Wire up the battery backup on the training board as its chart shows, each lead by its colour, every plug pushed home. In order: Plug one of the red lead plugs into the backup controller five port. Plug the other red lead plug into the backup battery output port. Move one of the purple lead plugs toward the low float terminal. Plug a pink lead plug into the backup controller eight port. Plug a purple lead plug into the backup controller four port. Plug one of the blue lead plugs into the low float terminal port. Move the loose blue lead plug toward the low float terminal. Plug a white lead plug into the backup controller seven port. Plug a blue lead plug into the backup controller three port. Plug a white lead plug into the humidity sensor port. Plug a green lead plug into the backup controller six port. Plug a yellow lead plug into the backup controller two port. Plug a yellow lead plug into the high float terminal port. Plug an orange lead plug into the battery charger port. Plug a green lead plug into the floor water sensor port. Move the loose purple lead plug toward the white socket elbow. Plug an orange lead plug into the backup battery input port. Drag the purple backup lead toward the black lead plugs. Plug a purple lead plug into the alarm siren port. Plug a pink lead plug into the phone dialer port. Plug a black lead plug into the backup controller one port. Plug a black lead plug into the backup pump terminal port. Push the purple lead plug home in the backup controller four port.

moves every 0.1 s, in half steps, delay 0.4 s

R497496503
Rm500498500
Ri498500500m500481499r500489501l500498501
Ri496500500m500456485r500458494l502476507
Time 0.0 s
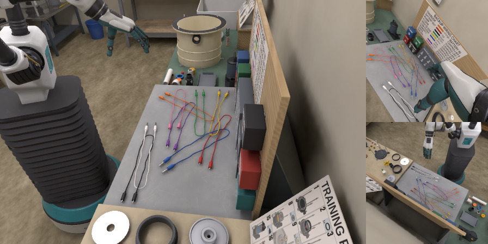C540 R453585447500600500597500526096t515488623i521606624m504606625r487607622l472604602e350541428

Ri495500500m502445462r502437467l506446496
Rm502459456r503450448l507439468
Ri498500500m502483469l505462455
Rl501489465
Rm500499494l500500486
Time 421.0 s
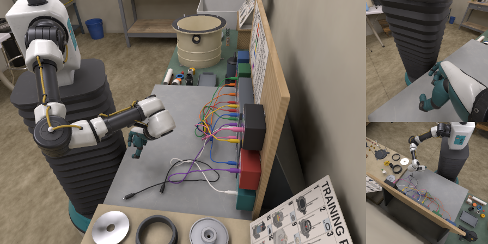C540 R444673415455585474461507592036t515511613i515582613m507543574r490540566l478539560e406616379

B486464511
B486466510
B487469510
B488472509
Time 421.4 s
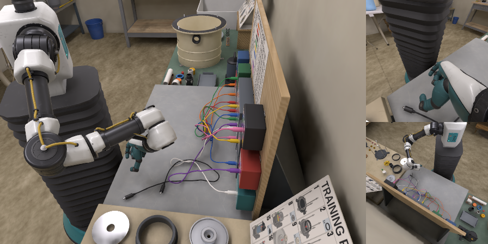C540 R445673400456585472458507590036t515511613i515582613m507543574r490540566l478539560e408616362

B490475508
B491478506
B493482505
B494486505
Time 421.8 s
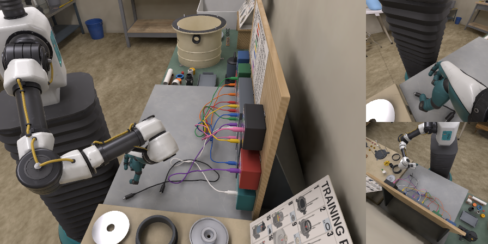C540 R446673387457585471455507589036t515511613i515582613m507543574r490540566l478539560e411616348

B495489504
B496492502
hold
hold
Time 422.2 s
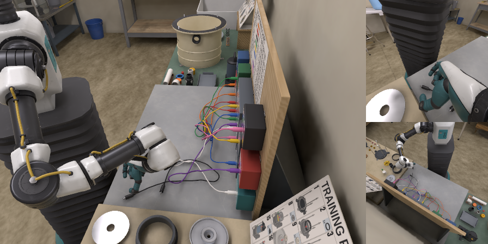C540 R447673379457585470453507588036t515511613i515582613m507543574r490540566l478539560e412616339

hold
hold
hold
hold
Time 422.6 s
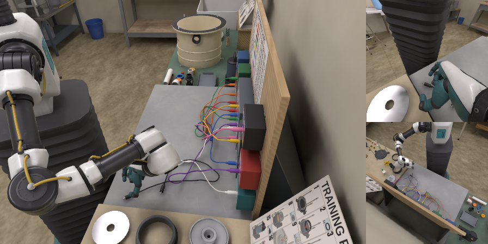C540 R447673375457585470453507588036t515511613i515582613m507543574r490540566l478539560e413616336

R505504510504506501500
R511508518509512502500
R510506516509510502500
hold
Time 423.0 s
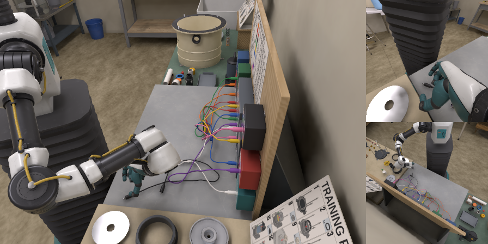C540 R447673376457585470453507588036t515511613i515582613m507543574r490540566l478539560e413616336

hold
hold
hold
hold
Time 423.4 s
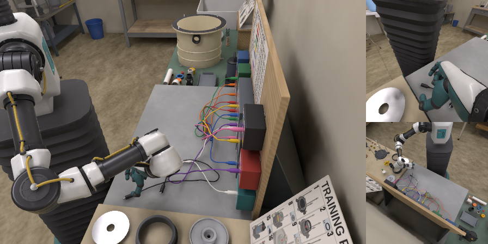C540 R449675378455586477458503591036t515511613i515582613m507543574r490540566l478539560e413619338

B498498504
B494492515
B488484529
B483478541
B480475547
B481476544
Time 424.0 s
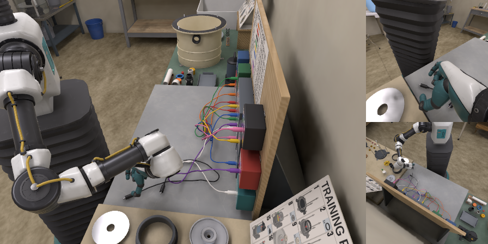C540 R449675378455586476458503591036t515511613i515582613m507543574r490540566l478539560e413619337

B485481535
B491489521
hold
hold
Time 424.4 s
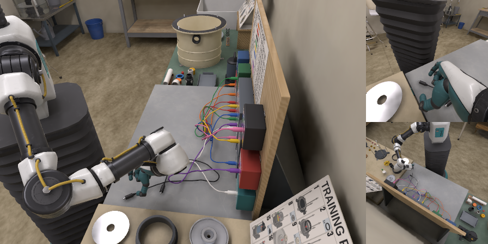C540 R453675377457586472448502586036t515511613i515582613m507543574r490540566l478539560e422619333

hold
hold
hold
R498498517502512504500
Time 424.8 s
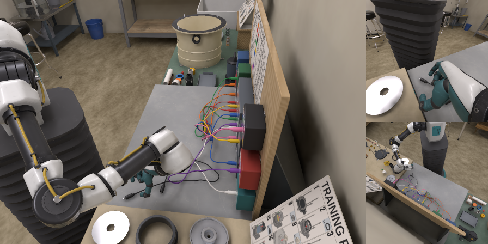C540 R455675376460586469443502582036t515511613i515582613m507543574r490540566l478539560e427619331

R497502540502524507500
R492524549502522507500
R486546541500512503500
R485554524499504502500
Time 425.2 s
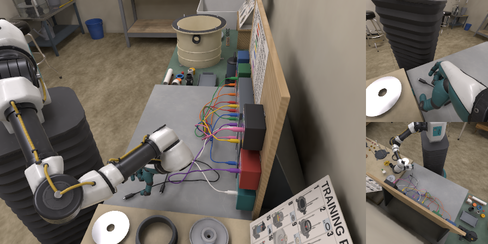C540 R455675377460586469443502582036t515511613i515582613m507543574r490540566l478539560e427619331

R489544509
R494526500
hold
hold
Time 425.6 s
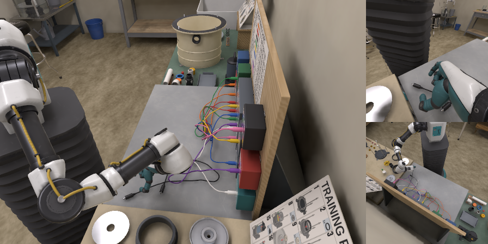C540 R453680385452585476454499589036t515511613i515582613m507543574r490540566l478539560e424627335

hold
R493500499t501511494i502488495
R487502497500502500500t501512494
R481508494t501510495
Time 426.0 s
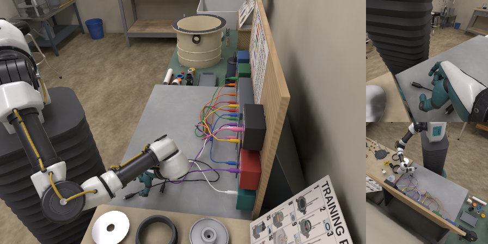C540 R452686386452584475454500589036t515511613i515582613m507543574r490540566l478539560e421633339

R481510494500502500500t501503498i501495498
R480514496500502500500
R481516494
R481520494500502500500t500503500i500499500
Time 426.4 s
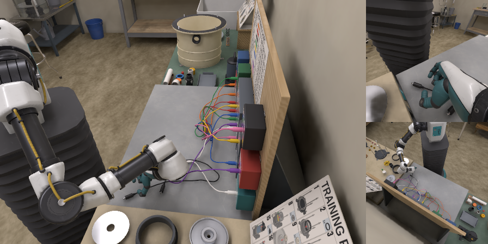C540 R450687385452584476455500589021t516521607i517572609m507543574r490540566l478539560e421632338

R483522495
R489524498t500499500
R494526500t500501499i500496499m500500499r500500499l500500499
R499522502t500501500i500500501m500500501r499500500l501500500
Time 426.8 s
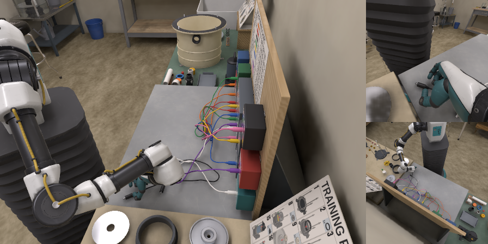C540 R447691384452584476456500590017t517523606i517568607m507543574r490540566l478539560e418631336

R500516503t500503499i500497499m499500500l500500499
R500508503498500499500t501501500i500502500m500500501r500500501l500500501
hold
Rt499500501l501500500
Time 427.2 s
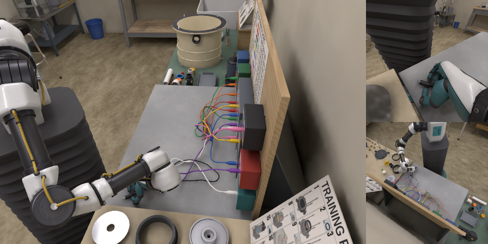C540 R445696383451584477456499590014t517525606i517566607m507543573r490540565l478539559e415634337

Ri499502501
Rt499504501i500497501
Ri500496501
R499502502t499505500
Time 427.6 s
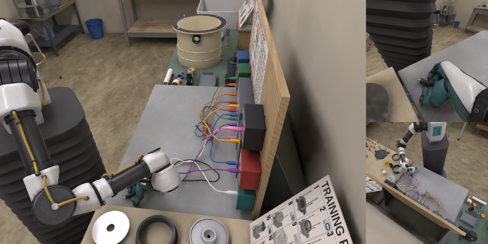C540 R445698383452584476456500590013t518527606i518566607m506543574r490540566l478539560e414636339

Ri500495500
Rt499502500i500495500
Rt500502500
Rt499497500i500496500
Ri500496500
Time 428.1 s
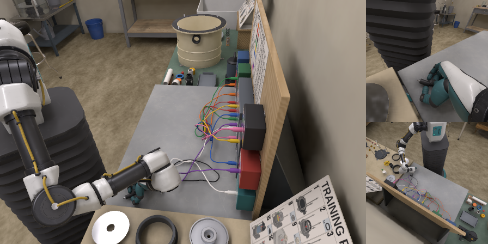C540 R445698383452585476456500590009t518530606i518564608m507543574r490540566l479539559e415636339

Ri500496501
Ri500496501
Rt500503500i501498499
Rt501512496i502491494m500500497r500501498l500501498
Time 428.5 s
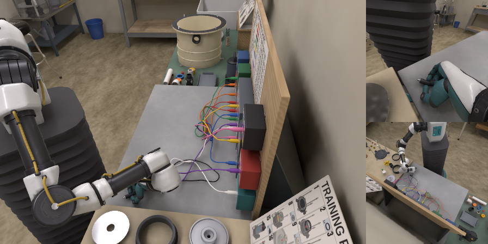C540 R445698383452585477456500590004t518532606i518559607m507543574r490540566l479539559e415636339

Rt502519491i504484489r500500497l500500497
Rt502520489i504482488m500500497r500500497
Rt502519490m500500497r500500497l501500497
Rt502519490m500500497r500500497
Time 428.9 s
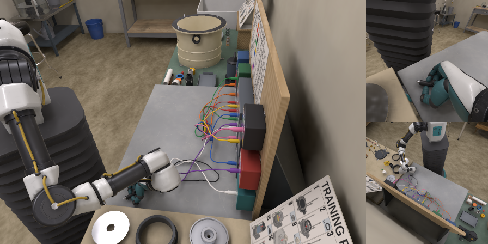C540 R445698383452585477456500590005t518530606i519556608m507543574r490540566l479539559e414636339

Rt502519489i504481488m500500497r500500497l501501498
Rm500500497r500500497l500500498
hold
R499496502500502500500m500500497r500501497l500500498
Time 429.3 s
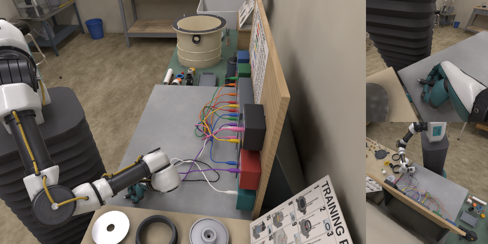C540 R445698383452585477456500590001t518534605i519556607m507543571r490540563l479539556e414636339

R495472506498508499500
R493442517497514500500
R501416538494530500500t501515491i503483490m500501498r500501498l500501499
R515406559492546501500
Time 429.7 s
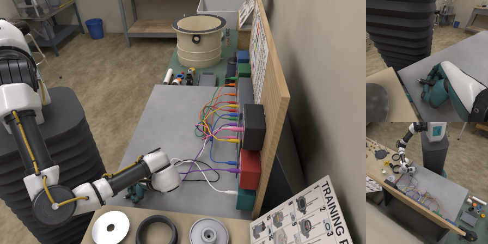C540 R445698383452585477456500590001t518534606i519556607m507543566r490540559l479540553e415635339

R530408572489556504500t502517490i504482488l500501499
R542418579488560505500t502519488i504480486m500501499r499501499l500501499
R550432579489560504500
R556442573490558502500
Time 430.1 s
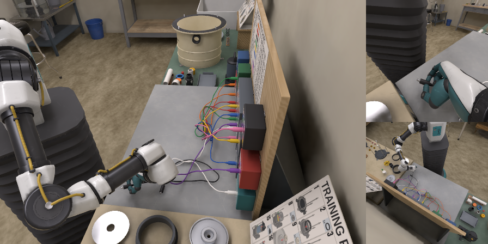C540 R445686388449584482470503595001t518534606i519556608m507544564r490541557l479540552e418626331

R558452567492558503500r500501500
R559460563493558502500
R557466556493558502500
R556470549493558499500
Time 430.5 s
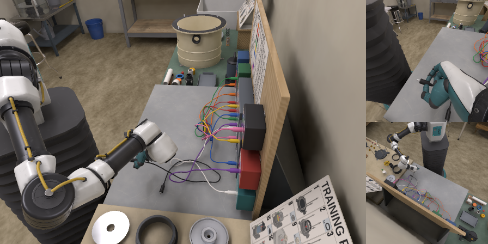C540 R453671404443582496509511599001t518534606i519556608m507545563r490542556l478542551e426612326

R552474543493558499500
R546478538496558499500
R545480534496560499500
R544482528494560498500
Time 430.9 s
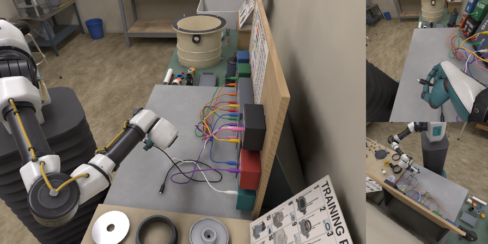C540 R465663416444581514547517587001t518534606i519556608m507545563r490543556l478542551e427614328

R543484524494562498500
R541486520495564496500
R539490516497564497500
R538492512497564497500
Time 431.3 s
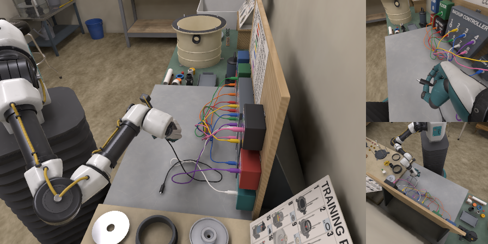C540 R475659424454582533578520560001t518534606i519556608m507545563r490543556l478542551e425622332

R533494508495562496500
R533494505495562496500
R530496502495560496500
R530498499495558496500
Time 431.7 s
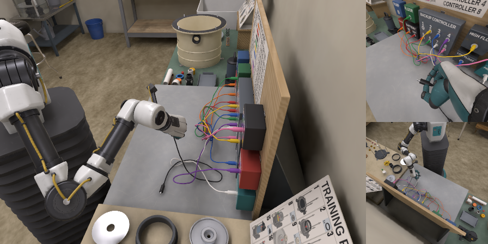C540 R484656428473584547596519520001t518535606i519556608m507545563r490543556l478542551e419639345

R530498497494558498500
R532500496494562498500
R534500495494564495500
R534502495494566495500
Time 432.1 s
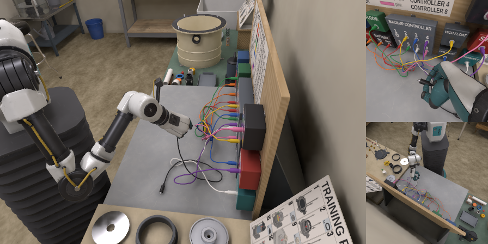C540 R492655428497585553596517478001t518535606i519556608m507545563r490543556l478542551e411654371

R532502491494568495500
R532504488494568495500
R530504487492568493500
R530504487492568493500
